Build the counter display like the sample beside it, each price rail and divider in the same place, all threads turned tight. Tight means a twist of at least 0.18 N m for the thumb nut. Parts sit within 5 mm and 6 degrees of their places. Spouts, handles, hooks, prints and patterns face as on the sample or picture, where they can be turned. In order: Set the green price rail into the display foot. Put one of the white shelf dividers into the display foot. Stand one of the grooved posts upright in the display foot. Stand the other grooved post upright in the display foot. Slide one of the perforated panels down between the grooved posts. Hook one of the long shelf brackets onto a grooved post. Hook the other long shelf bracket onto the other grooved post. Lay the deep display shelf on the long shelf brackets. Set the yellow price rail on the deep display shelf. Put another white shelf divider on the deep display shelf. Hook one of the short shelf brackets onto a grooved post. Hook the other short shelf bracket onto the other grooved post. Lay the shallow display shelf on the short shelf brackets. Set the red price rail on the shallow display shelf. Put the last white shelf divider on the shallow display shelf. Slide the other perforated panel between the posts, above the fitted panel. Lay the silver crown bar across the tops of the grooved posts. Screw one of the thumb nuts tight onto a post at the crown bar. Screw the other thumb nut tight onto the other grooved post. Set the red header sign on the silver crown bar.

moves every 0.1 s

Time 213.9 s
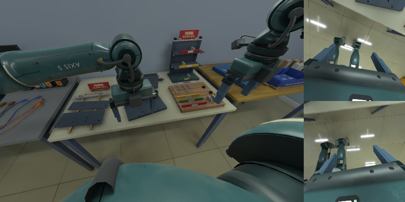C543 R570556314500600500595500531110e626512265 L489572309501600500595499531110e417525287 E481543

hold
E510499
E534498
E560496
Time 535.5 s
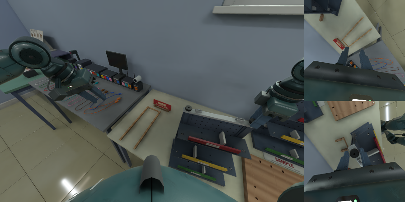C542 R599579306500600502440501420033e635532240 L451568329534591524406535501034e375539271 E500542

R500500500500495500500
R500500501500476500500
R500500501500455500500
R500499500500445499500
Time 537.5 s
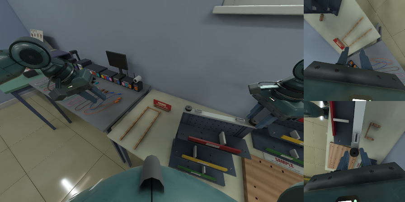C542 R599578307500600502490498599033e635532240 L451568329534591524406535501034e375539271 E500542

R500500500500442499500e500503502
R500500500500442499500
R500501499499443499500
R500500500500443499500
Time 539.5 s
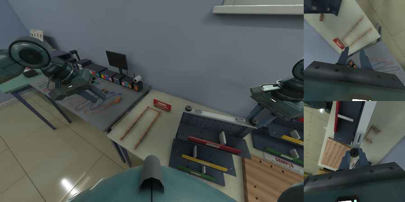C542 R599578306500600502494498600025e635532240 L451568329534591524406535501034e375539271 E500542

R500500500501558501500
R500500500501557501500
R500500500501557501500
R500500500501557501500
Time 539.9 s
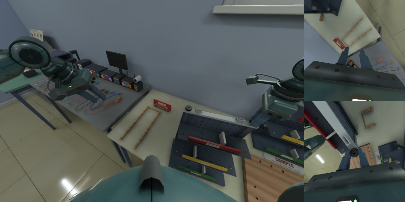C542 R599578306500600502572499570025e635532240 L451568329534591524406535501034e375539271 E500542

R500500500501558501500
R500500500501558501500
R500500500501557501500
R500500500501557500500
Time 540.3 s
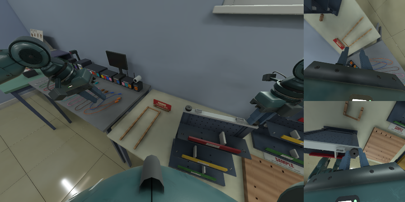C542 R599578306499600502600501491025e635532240 L451568329534591524406535501034e375539271 E500542

R500500500500557500500
R500500500500557501500e501503500
R500500500501558500500
R500500500500558500500
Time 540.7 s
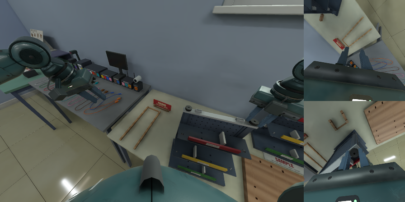C542 R599578306500600502558502419025e635532240 L451568329534591524406535501034e375539271 E500542

R500500500500557501500
R500500500500557501500
R500500500500557501500
R500500500500558501500
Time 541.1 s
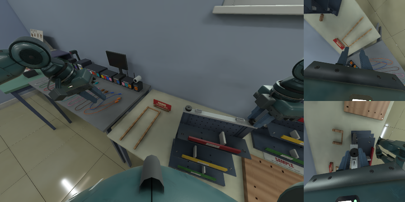C542 R599578307500600502477502403025e635532240 L451568329534591524406535501034e375539271 E500542

R500500500500554501500
R500500500500534500500
R500500500500512500500
hold
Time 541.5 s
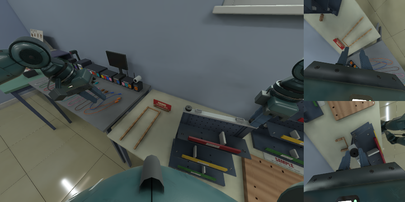C542 R599578307500600502440502420025e635531240 L451568329534591524406535501034e375539271 E500542

hold
R500500500500500500510
R500500500500500500508
hold
hold
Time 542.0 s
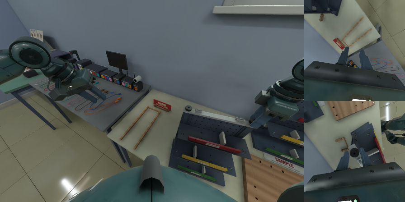C542 R599578307500600502440502420033e635531240 L451568329534591524406535501034e375539271 E500542

R500500500500487500500
R500500500500464500500
R500500500500448499500e501504500
R500500500500443499500
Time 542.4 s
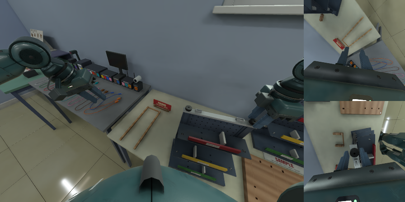C542 R599578307500600503481503402033e635532240 L451568329534591524406535501034e375539271 E500542

R500500500499443499500
R500500500499443499500
R500500500500443499500
R500500500500443500500
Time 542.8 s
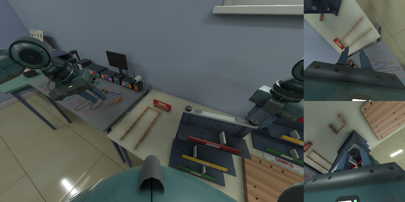C542 R599578306500600502562502422033e635532240 L451568329534591524406535501034e375539271 E500542

R500500500500443499500
R500500500500442499500
R500500500499442499500
R500500500499443499500
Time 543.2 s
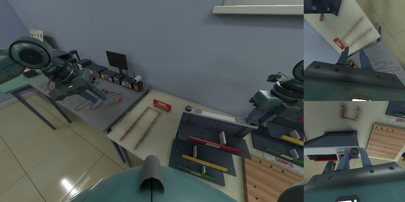C542 R599578306500600502600500496033e635532240 L451568329534591524406535501034e375539271 E500542

R500500500500443499500
R500500500500443499500
R500500500500443499500e500503502
R500500500499443499500
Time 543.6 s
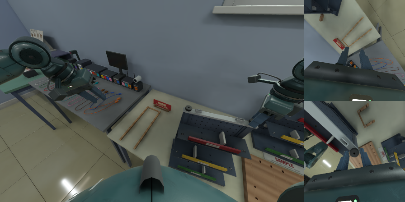C542 R599578307500600503569498573033e635532240 L451568329534591524406535501034e375539271 E500542

R500501500499443499500
R500499500500442499500
R500499500500442499500
R500500500500443499500
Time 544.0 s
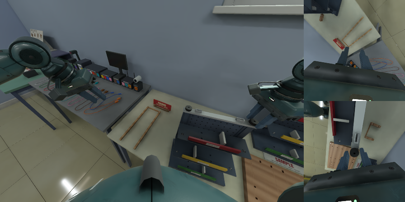C542 R599578306500600502489498599033e635532240 L451568329534591524406535501034e375539271 E500542

R500501500500443500500
R500500500499443500500
R500500500500443499500
R500500500500443499500
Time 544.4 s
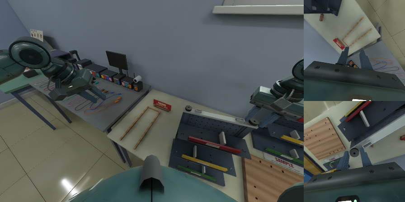C542 R599578307500600502418498557033e635532240 L451568329534591524406535501034e375539271 E500542

R500500500500442499500
R500500500500442499500e500503502
R500500500500456499488
R501500500500479500500
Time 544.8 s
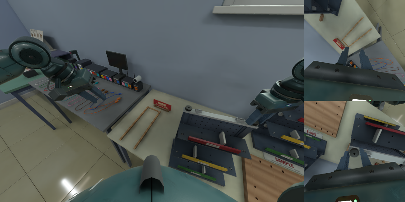C542 R599579306500600502402500482028e635532240 L451568329534591524406535501034e375539271 E500542

R500499500500494500500
R500500500
R500500500500513500500
R500500500500536501495
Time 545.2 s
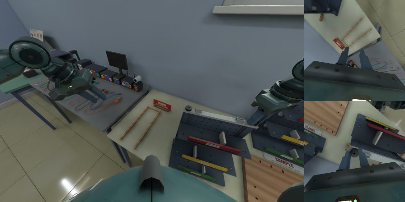C542 R599578306500600502401500484025e635532240 L451568329534591524406535501034e375539271 E500542

R500500500500552501500
R500500500500557501500
R500500500500557501500
R500500500500557501500
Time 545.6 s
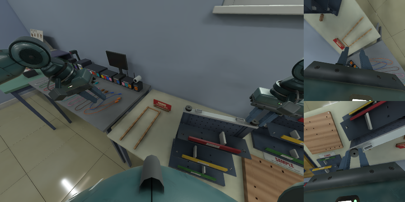C542 R599579306500600502420499561025e635532240 L451568329534591524406535501034e375539271 E500542

R500500500501557501500
R500500500501558501500
R500500500501558501500
R500500500501557501500
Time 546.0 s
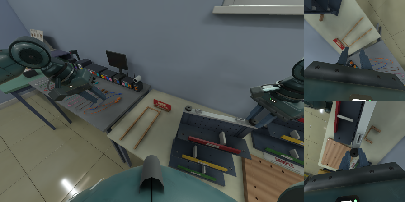C542 R599579306500600502494498600025e635531240 L451568329534591524406535501034e375539271 E500542

R500500500501557501500e500503501
R500500500501557501500
R500500500501557501500
R500500500501558501500
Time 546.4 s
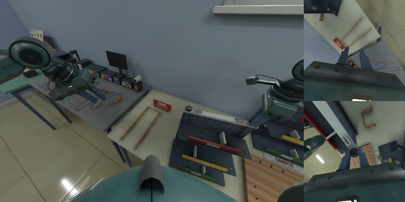C542 R599579306500600502571499570025e635532240 L451568329534591524406535501034e375539271 E500542

R500500500501558501500
R500500500501557501500
R500500500501557500500
R500500500500557500500
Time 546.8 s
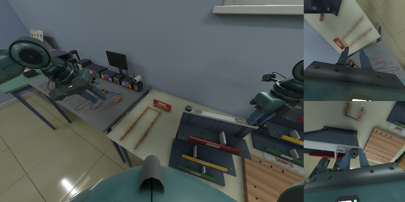C542 R599579306500600502600501491025e635532240 L451568329534591524406535501034e375539271 E500542

R500500500500557501500e501503500
R500500500501558500500
R500500500500558500500
R500500500500557501500
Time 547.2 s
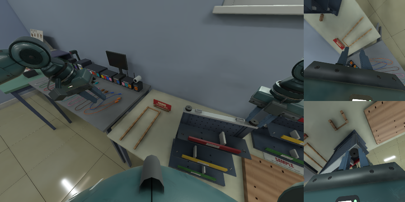C542 R599579307500600502558502419025e635532240 L451568329534591524406535501034e375539271 E500542

R500500500500557501500
R500500500500557501500
R500500500500558501500
R500500500500558501500
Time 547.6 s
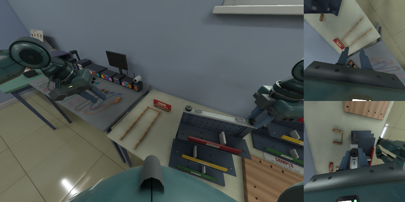C542 R599579307500600502476502403025e635532240 L451568329534591524406535501034e375539271 E500542

R500500500500544501500
R500500500500521500500
R500500500500506500500
hold
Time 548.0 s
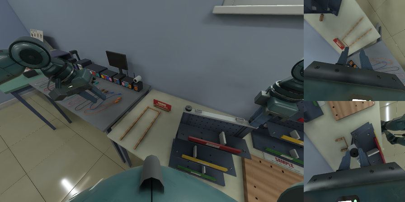C542 R599579307500600502440502420025e635531240 L451568329534591524406535501034e375539271 E500542

hold
R500500500500500500510
R500500500500500500508
hold
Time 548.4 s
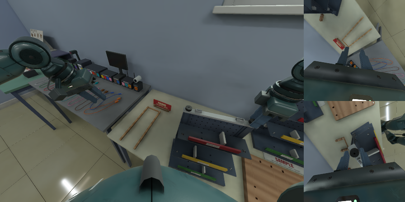C542 R599579307500600502440502420035e635531240 L451568329534591524406535501034e375539271 E500542

hold
R500500500500487500500
R500500500500464500500
R500500500500448499500e501504500
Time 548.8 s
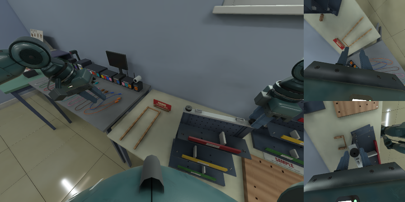C542 R599579307500600502461502408033e635531240 L451568329534591524406535501034e375539271 E500542

R500500500500443499500
R500500500499443499500
R500499500499443499500
R500500500500443499500
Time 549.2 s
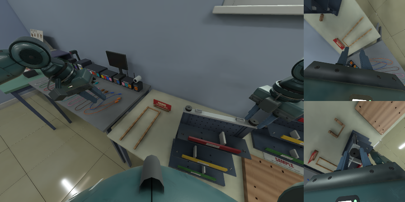C542 R599579307500600502544502410033e635532240 L451568329534591524406535501034e375539271 E500542

R500500500500443500500
R500500500499442499500
R500500500500442499500
R500500500500443499500
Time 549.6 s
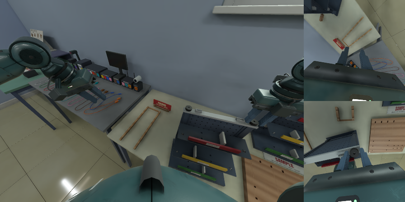C542 R599579307500600502597501475033e635532240 L451568329534591524406535501034e375539271 E500542

R500500500500443499500
R500500500499443499500
R500500500499443499500e501503501
R500500500500443499500
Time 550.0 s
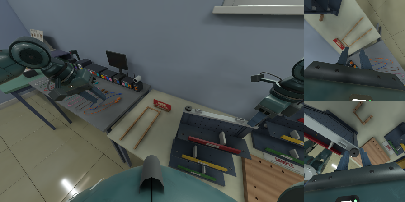C542 R599578307500600502583499556033e635532240 L451568329534591524406535501034e375539271 E500542

R501501500500443499500
R500500500500442499500
R500500500499442499500
R500500500499443499500
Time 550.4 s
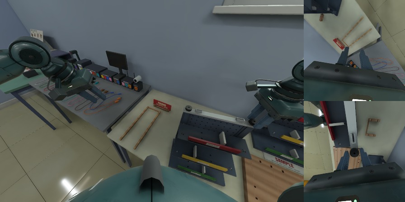C542 R599579306500600502511498599033e635532240 L451568329534591524406535501034e375539271 E500542

R500500500500443499500
R500500500500443500500
R500500500500443500500
R500500500500443499500
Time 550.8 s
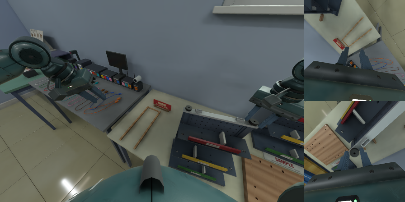C542 R599579307499600502432498573033e635532240 L451568329534591524406535501034e375539271 E500542

R500500500500442499500
R500500500500442499500
R500500500500443499500
R500500500500456499488
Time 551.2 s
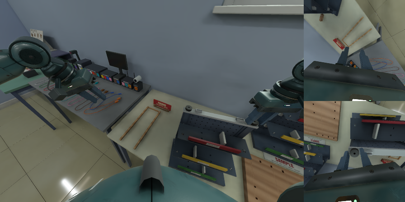C542 R599579306500600502400500496033e635532240 L451568329534591524406535501034e375539271 E500542

R500500500500479500500
R500500500500494500500
hold
R500500500500513500500e500502502
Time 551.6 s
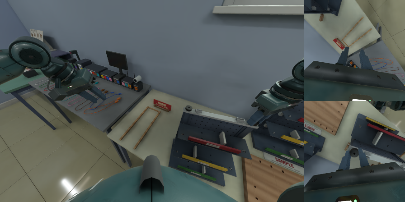C542 R599579307500600503403500477025e635532240 L451568329534591524406535501034e375539271 E500542

R500500500500536501495
R500500500500552501500
R500500500500557501500
R500500500500557501500
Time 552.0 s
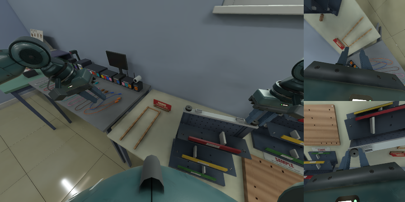C542 R599579307500600502409499542025e635532240 L451568329534591524406535501034e375539271 E500542

R500500500500557501500
R500500500500558501500
R500500500501558501500
R500500500501557501500
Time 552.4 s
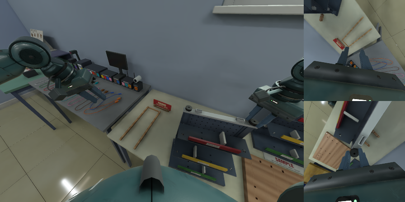C542 R599579306500600502473498596025e635531240 L451568329534591524406535501034e375539271 E500542

R501500500501557501500e500503501
R501500500501557501500
R501500500501557501500
R500500500501558501500
